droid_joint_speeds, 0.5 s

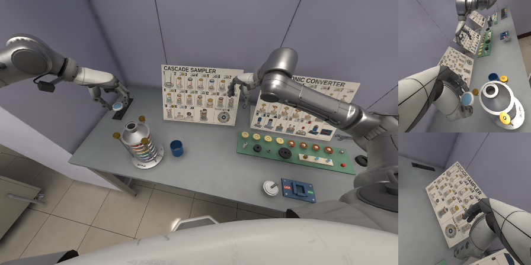R joints 35 62 -34 131 49 -77 45, 586 -253 1045, 0 0 -100, 95 32 0, 71, tips 11 7 134, 25 94 135, 7 95 135, -11 43 71. L joints 61 75 -53 120 102 -57 -16, 574 222 1098, 0 0 -100, -31 95 0, 32, tips 15 -26 134, 25 -74 135, 6 -74 135, -11 -46 60. Torso joints 792. Base. Camera 128 -11 1481, 58 -9 -81, -16 -99 0

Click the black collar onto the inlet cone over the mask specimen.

[-0.29, 0.26, 0.21, -0.03, 0.11, 0.25, -0.14, 0.31, 0.000, 0.000, 0.000, 0.000, 0.000, 0.000, 0.000, 0.000, 0.000, 0.000, 0.000, 0.000, 0.01, 0.01, 0.05, 0.23, 0.07, -0.04, -0.04, 0.83, 0.000, 0.000, 0.000, 0.000, 0.000, 0.000, 0.000, 0.000, 0.000, 0.000, 0.000, 0.000, 0.000, 0.000, 0.000, 0.000]
